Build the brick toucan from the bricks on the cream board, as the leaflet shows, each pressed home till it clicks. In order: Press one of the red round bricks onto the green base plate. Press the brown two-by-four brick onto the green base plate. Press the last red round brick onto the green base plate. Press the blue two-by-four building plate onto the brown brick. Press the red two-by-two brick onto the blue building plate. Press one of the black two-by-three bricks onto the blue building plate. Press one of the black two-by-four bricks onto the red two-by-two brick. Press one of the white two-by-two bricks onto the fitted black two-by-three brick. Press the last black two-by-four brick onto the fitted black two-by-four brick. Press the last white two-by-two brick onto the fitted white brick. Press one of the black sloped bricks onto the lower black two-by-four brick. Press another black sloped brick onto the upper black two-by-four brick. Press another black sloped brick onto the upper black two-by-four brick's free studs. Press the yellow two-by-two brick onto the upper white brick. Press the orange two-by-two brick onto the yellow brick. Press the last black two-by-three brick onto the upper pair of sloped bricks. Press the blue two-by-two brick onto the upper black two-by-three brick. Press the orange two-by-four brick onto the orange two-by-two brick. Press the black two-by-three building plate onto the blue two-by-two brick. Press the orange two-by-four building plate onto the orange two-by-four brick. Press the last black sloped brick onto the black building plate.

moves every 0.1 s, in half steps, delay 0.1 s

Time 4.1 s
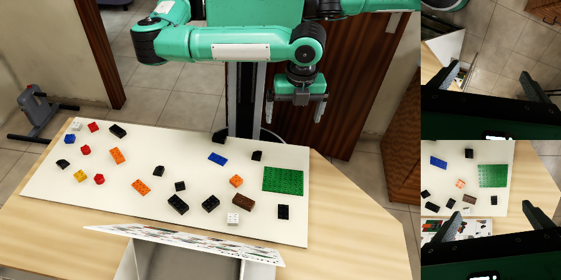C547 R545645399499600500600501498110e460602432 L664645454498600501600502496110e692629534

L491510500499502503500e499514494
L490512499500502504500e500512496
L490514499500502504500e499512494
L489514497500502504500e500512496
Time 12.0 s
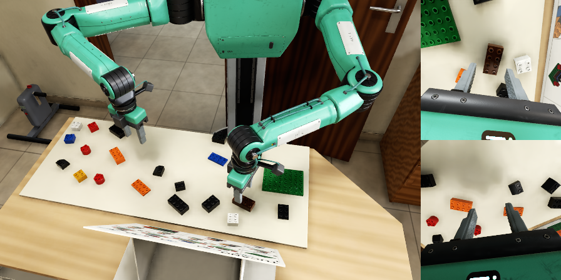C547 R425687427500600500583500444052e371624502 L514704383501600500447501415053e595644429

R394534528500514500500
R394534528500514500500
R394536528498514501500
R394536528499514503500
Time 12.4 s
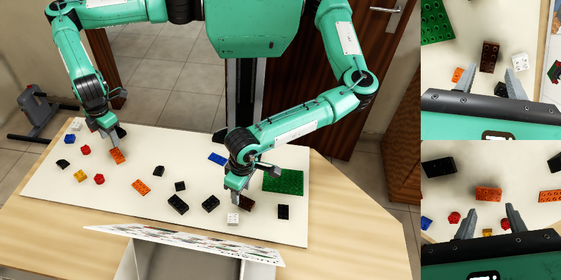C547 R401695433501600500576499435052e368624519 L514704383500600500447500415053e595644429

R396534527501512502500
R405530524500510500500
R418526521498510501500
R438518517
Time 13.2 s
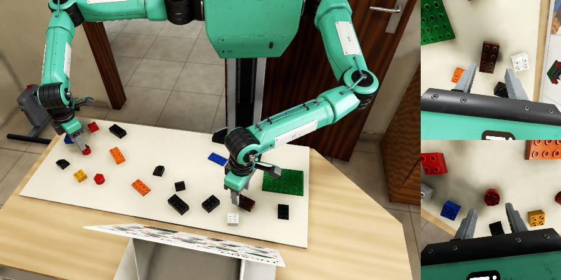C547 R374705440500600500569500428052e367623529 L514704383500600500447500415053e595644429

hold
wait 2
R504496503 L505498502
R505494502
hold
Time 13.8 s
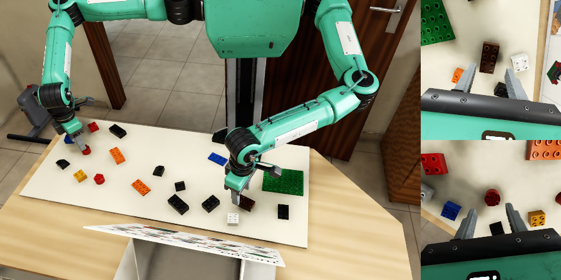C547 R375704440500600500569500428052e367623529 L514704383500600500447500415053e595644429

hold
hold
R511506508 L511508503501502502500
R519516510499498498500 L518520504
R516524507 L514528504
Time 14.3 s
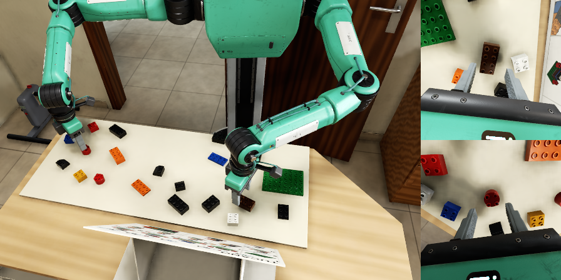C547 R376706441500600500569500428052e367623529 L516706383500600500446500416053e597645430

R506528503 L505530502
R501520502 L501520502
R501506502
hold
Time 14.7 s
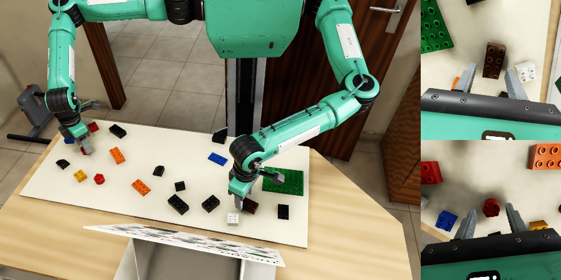C547 R377711441501600500570500428052e367624528 L516711383500600500446500416053e597648430

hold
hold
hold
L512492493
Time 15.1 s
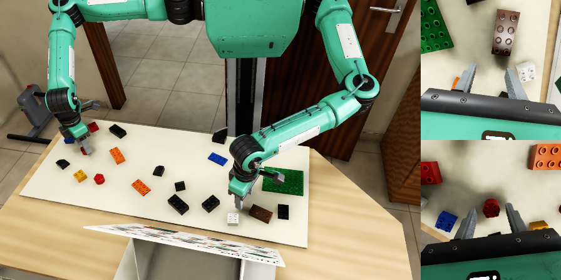C547 R377711441501600500570499428052e367624528 L517711383500600500446500416053e597648430

L526486481500498500500
L545478466500494500500
L554478458500492500500
L545490466500494500500
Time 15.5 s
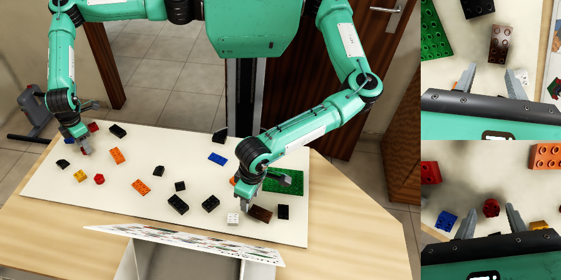C547 R377711441501600500570499428052e367624528 L523708377500600500449500414053e601645430

L529502479
L514504492500498500500
L504500500
hold
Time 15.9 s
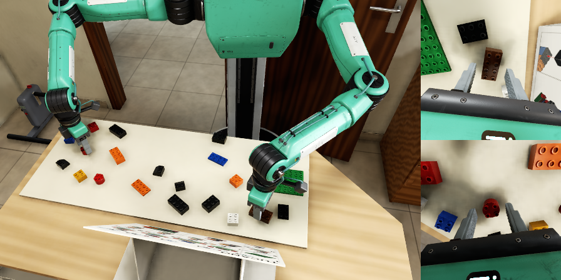C547 R377711441501600500570499428052e367624528 L529708373500600501451500413053e602645430

hold
L501504502e496496500
L501510502
L503512501
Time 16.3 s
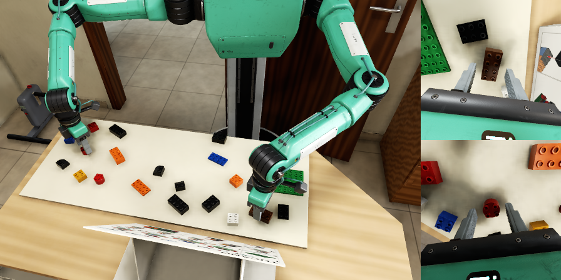C547 R377711441501600500570499428052e367624528 L528709373500600501451500413053e602645430

L501512502497502499500
hold
L502500503500500500500
hold
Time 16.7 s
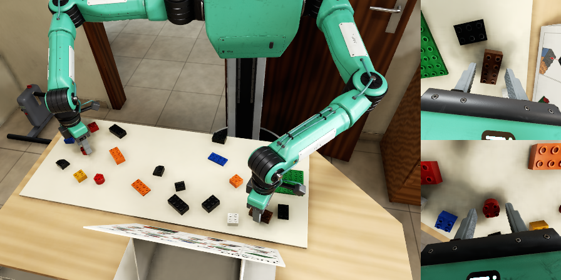C547 R377711441501600500570499428052e367624528 L528711373500600500451500413053e601646430

hold
R503498501498500501460 L501498502500500500460
R503498501498500501460 L501498502500500500460
R502496503500500500460 L502498503500500500460
L504498503500500500475
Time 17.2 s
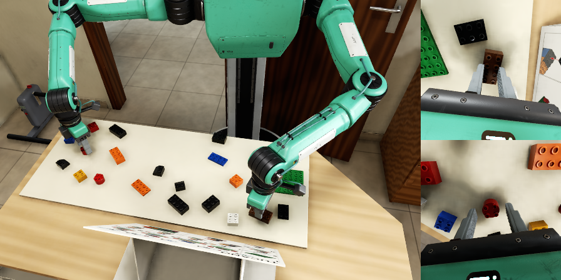C547 R377711441500600499570499428052e367623529 L528711373500600500451500413025e601646430

hold
R501498502500500500460
R501498502500500500475
hold
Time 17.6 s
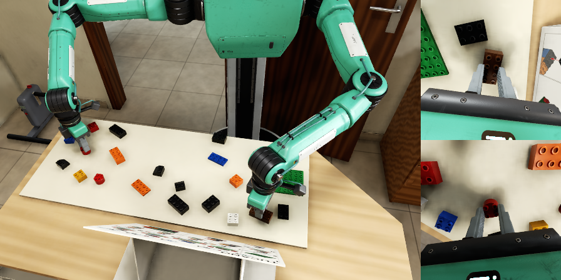C547 R377710441501600500570499428025e367623529 L529711373500600500451500413025e601646430

L501498502
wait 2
R504482500 L507486501
R511464499 L515474498
R536452494500504500500 L540468489
R562448488500510500500 L566468479
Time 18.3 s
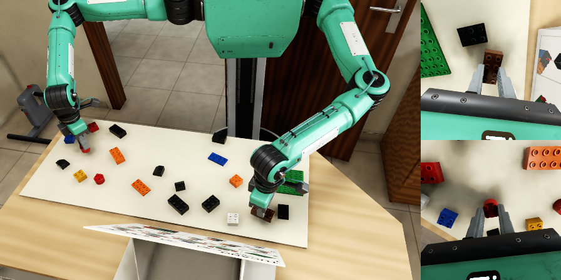C547 R380704440501600499569499427025e367623529 L532707371501600500450500413025e605644430

R588456478501514502500 L591470469
R606472472500516500500 L604474464
R614486470500516500500e505506431 L607478462e553482509
R614492470500518500500e509504422 L604482464e546480508
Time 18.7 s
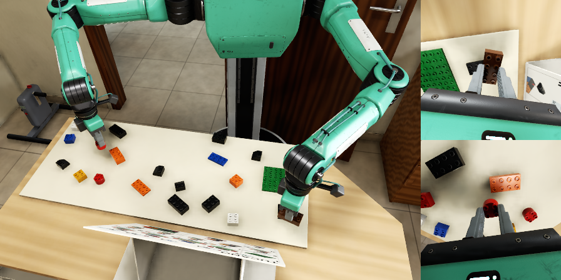C547 R402698434500600500560500420025e368624519 L554702364500600500451500413025e617641432

R614496470499520498500e514504414 L594484467
R612502471501520497500 L580486475
R614500470500522500500 L559490483
R615502472500522500500 L537494488
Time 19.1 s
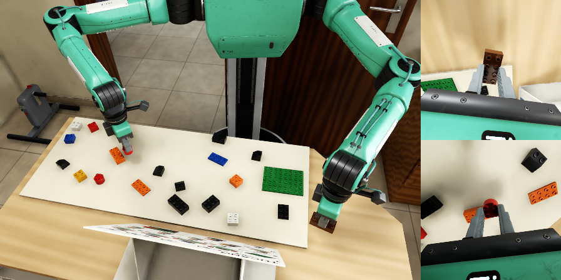C547 R427698427499600500546500411025e372626500 L571699357500600500451500413025e625638433

R615502472499522498500 L520496495
R612500471499522498500
R612500471500524500500e551506400
R612502471500524500500 L499498503
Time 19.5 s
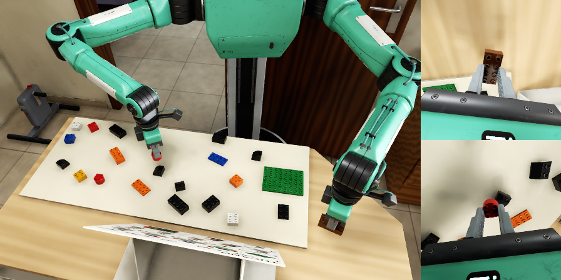C547 R452699420499600500530500405025e382628479 L573699357500600500451500413025e626638434

R614500470499522498500
R615500472499522498500
R615500472500522500500
R614500470500522500500
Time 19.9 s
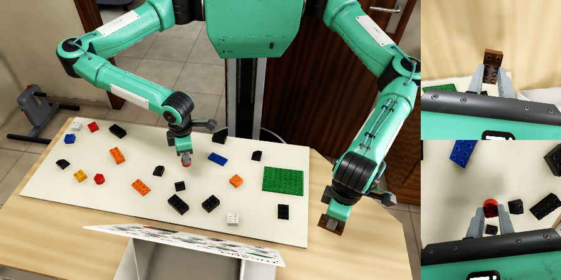C547 R474699414500600500515500401025e393631464 L573699357500600500451500413025e626638434

R612502471499522498500e588508425
R612502471499522498500
R612500471500520500500
R613502473500518500500
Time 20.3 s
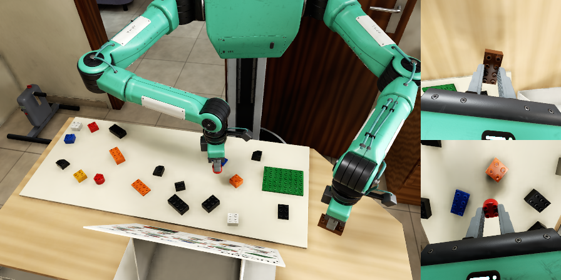C547 R502700406499600500497500400025e418633443 L573699357500600500451500413025e626638434

R613504473499518498500
R611504472499516498500
R602504472500514500500
R586508477498510501500
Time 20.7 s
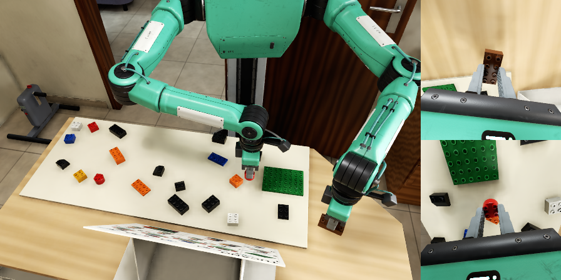C547 R526702400499600501484501401025e441636434 L573699357500600500451500413025e626638434

R558514485497506499500
R531516494
R510510497
R500502500
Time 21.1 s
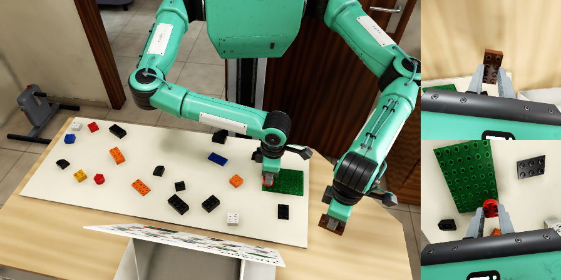C547 R535705397499600500482500402025e450638432 L573699357500600500451500413025e626638434

hold
hold
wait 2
R497498502
R495498503 L497498504
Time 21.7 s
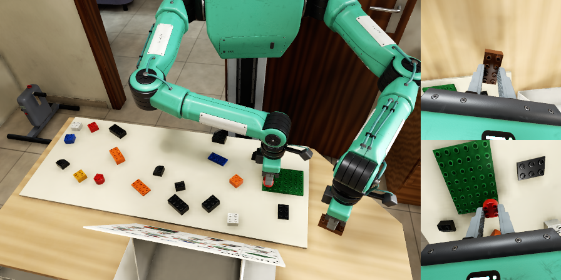C547 R535705397499600500482500402025e450638432 L574699357500600500451500413025e626638434

hold
hold
hold
R498506501
R497512499501500502500
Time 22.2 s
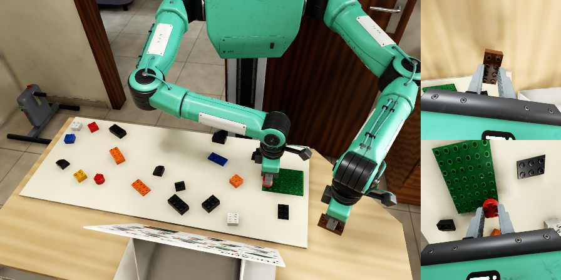C547 R534705397499600500482500402025e450638432 L573699357500600500451500413025e626638434

R498512501
R499508503
R501504502
R503504501 L497496504
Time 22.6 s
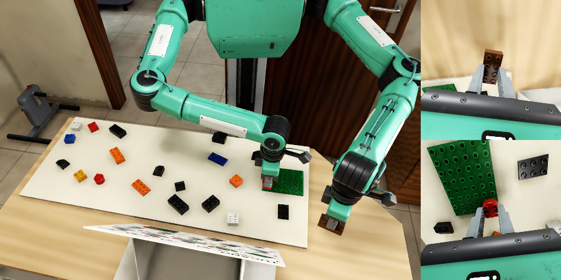C547 R534708397498600500482500402025e451640432 L573699357500600500451500413025e626638434

R499502503
R497504506
R497514504
R499524503 L498498501
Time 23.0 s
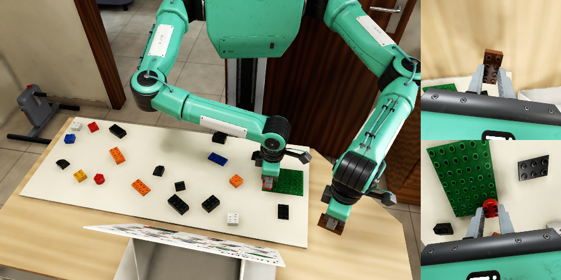C547 R535709397499600500482500402025e451640433 L573699357500600500451500413025e626638434

R499522503
hold
R498512501
R498502501
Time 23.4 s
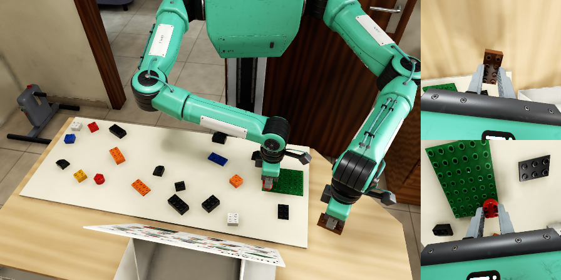C547 R535709397499600500482500402025e451640433 L573699357500600500451500413025e625638434

hold
R499500503
hold
hold
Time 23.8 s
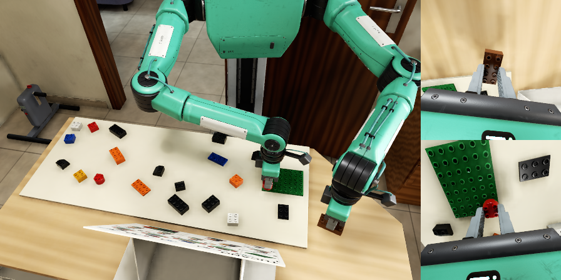C547 R535709397499600500482500402025e451640433 L573699357500600500451500413025e625638434

R499500503500500500527
hold
hold
hold
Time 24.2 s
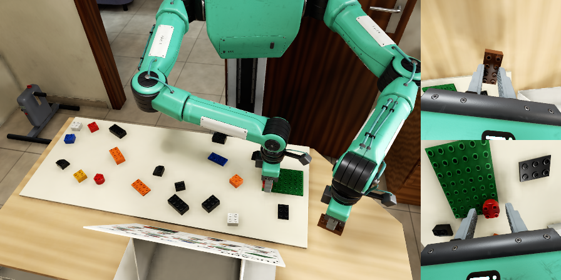C547 R535709397498600500482500402052e451640433 L573699357500600500451500413025e625638434

R497496502 L498498505
R490486503 L493498516500498500500
R477474504 L484500532500496500500
R446474505 L471502555500490500500
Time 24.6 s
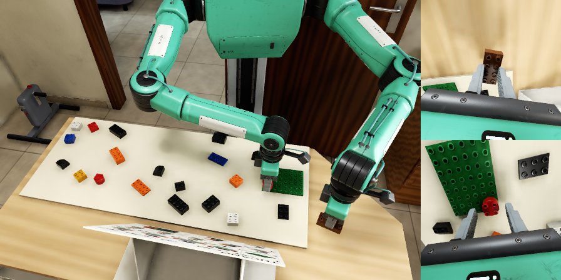C547 R532707397498600500482500402052e448639433 L572699360500600500452500412025e627639434

R414480507 L462504574500484500500
R391488511 L451504592500480500500e522510511
R378494512500502500500 L446506604500476500500e519510510
R376498513 L445508607500474500500
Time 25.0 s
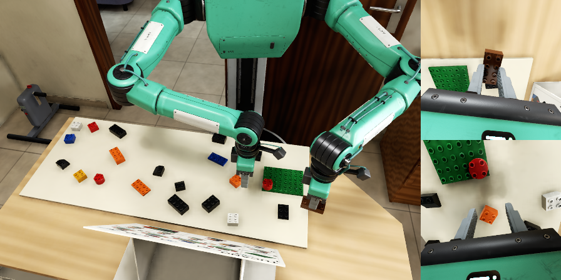C547 R510704399499600500481500402052e428636439 L561700379501600499466499406025e634641438

R376500513500502500500 L447510606502476499500
R377502510 L451512596503480501500
R377502510e417488556 L457514582501486502500
R378502512500502500500 L471518555500492500500
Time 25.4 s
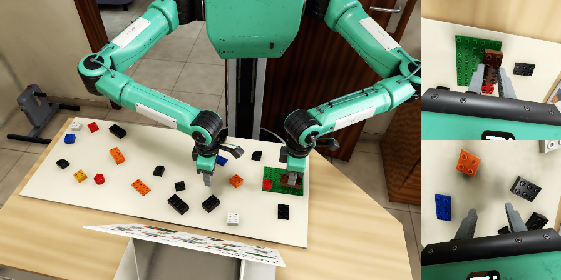C547 R483704401499600500480500402052e407635451 L551703399501600499480499402025e635646439

R378502512 L485518531
R378504512 L495512512
R378502512
R378502512500502500500
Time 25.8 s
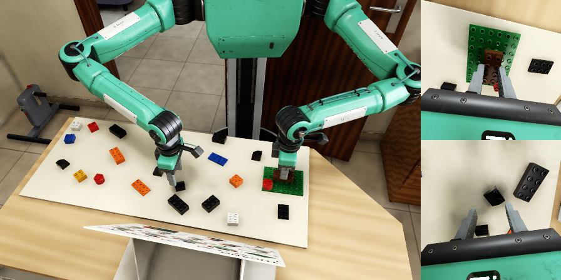C547 R455705403500600500480500402052e390633467 L549706403501600500482500402025e634648439

R378502512e453488563
R380502511 L502498503
R380500511
R378502512500502500500
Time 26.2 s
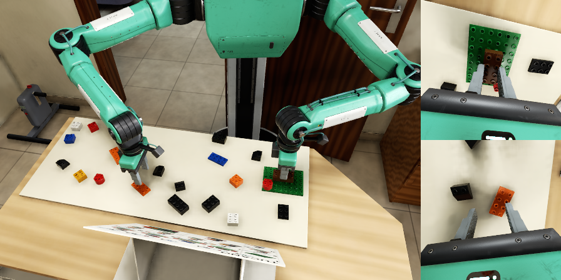C547 R428706405500600500479500402052e380631482 L549706403501600499482500402025e634648439

R380502511
R389500510499502503500
R405500510
R431500507
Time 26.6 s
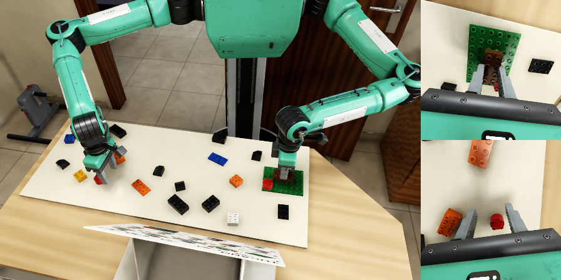C547 R403707407500600500477500403052e375630493 L549706403501600500482500402025e634648439

R455498505
R479496503500500500500
hold
hold
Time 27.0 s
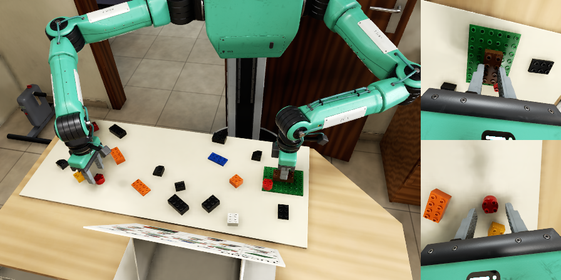C547 R397707408500600500477500403052e374630495 L549706403501600500482500402025e634648439

hold
L501498502
R504498503
R505498502 L503498501
R505498502
R505496502
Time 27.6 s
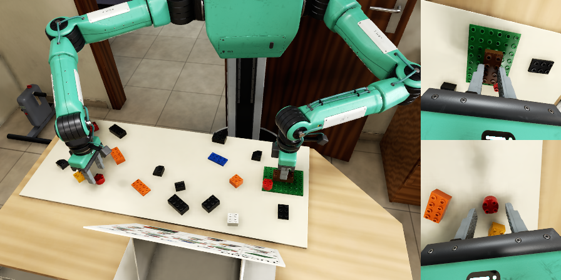C547 R397707408500600500477500403052e374630495 L549706403501600500482500402025e634647439

hold
hold
R501504502e502494492 L502508503503500501500
R499510503500502500500e502496492 L503516505
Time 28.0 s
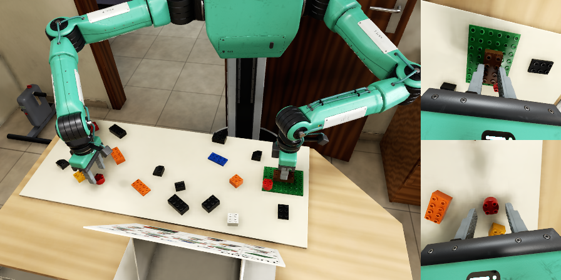C547 R398707408500600500477500403052e374629495 L549706403501600500482500402025e634648439

R499512503500504500500 L505512504e498502501
R500512504 L506506503
L504504503
L500506500
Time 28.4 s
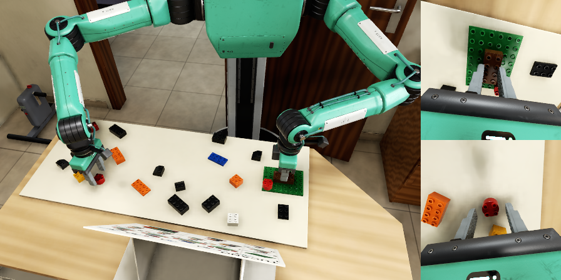C547 R397710408500600500476500403052e374629494 L549708403501600501482501402025e634648440

L501522502
L503538501
L502540503
L501530502
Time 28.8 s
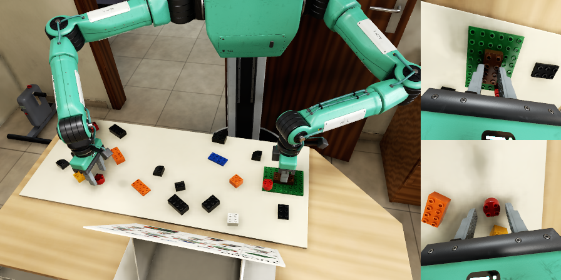C547 R397710409500600500476500403052e374629494 L549710403501600500482500402025e634649440

R503500496 L501516502
L502502503
L502500503
hold
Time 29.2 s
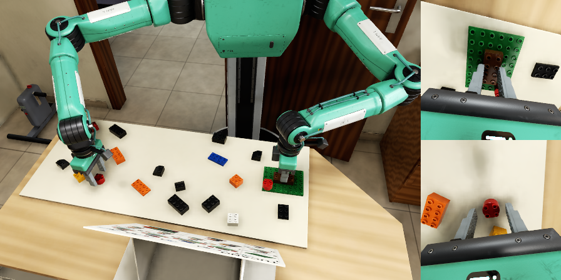C547 R397711408500600500476500403052e374629494 L549710403501600501482501402025e634649440

hold
hold
R502498503500500500460 L501500502500502500527
R502498503500500500460
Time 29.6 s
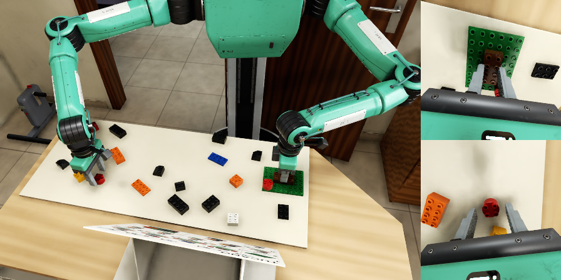C547 R397710408500600500476500403052e374629494 L549710403501600501481501402025e634649440

R501498502500500500460 L502500503
R503498501500500500475
hold
hold
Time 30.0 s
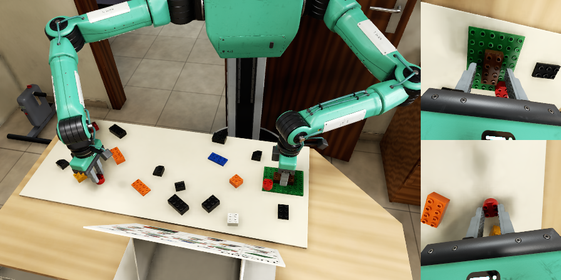C547 R397710408500600500476500403025e374629494 L549710404501600501481501402052e634649440

hold
R501480502 L506486503
R502460503 L514474508
R504434503 L538472522
R509414504 L564474535
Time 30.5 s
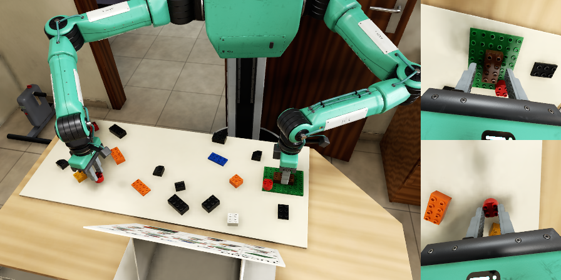C547 R397705408500600500476500403025e373627496 L551707405501600501481501402052e638647442

R529402502 L585476544
R552410503 L597480551e588480554
R583448501501498502500 L601486553e591478563
R608484501 L600488556
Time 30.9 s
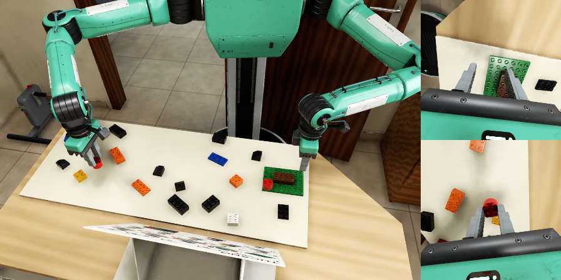C547 R406686408500600500476500403025e374624494 L570702415501600500481500402052e658643454

R618500502 L602490555500500500500
R621502503 L601492553
R621500503499498498500 L589492548
R620500501 L574492541
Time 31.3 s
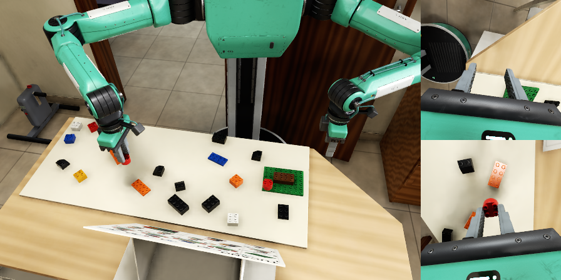C547 R432686408499600500476500403025e379625482 L592700426500600500481500402052e675639473

R618502502e541502431 L553494530
R618502502500498500500e548500427 L534496520
R618502502e554502426 L515498510
R618500502
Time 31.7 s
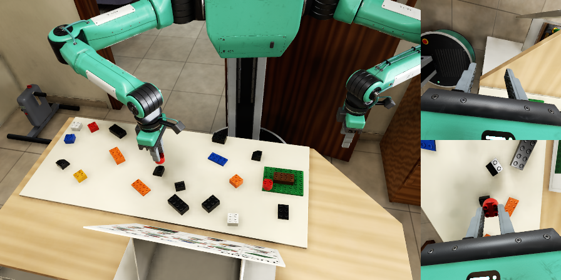C547 R458686408499600500478500402025e390625467 L603699432500600500481500402052e681637482

R618500502 L501498502
R618500502502498499500
R618500502 L499498503
R618500502499498498500
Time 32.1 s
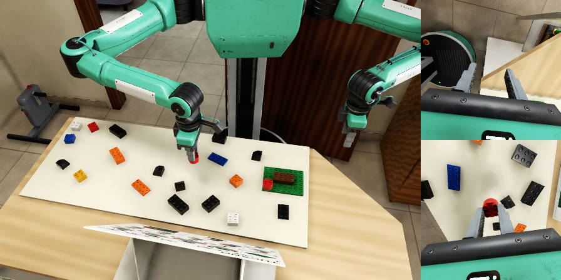C547 R484687408499600501479500402025e406627451 L603699432500600500481500402052e681636482

R617500503499498498500e592504439
R617500503e598502442
R617500503e598504449
R617500503500498500500e605506454
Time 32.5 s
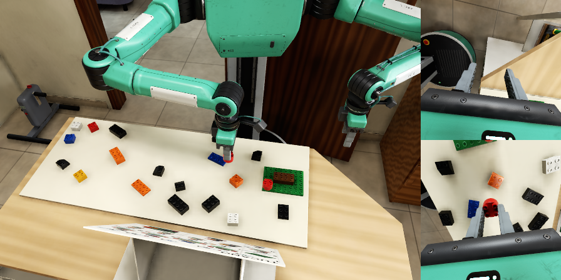C547 R511687408499600500480500402025e427628438 L603699432501600500481500402052e681637482

R618500502e605500462
R617502503e609506469
R617500503499498498500e613508476
R614502502
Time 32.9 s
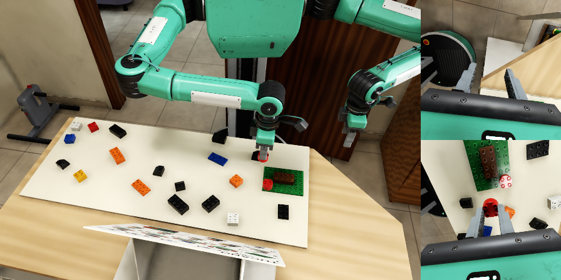C547 R537688408498600501481500402025e452628431 L603699432500600500481500402052e681636482

R607516502
R593534502
R558558502
R522576502
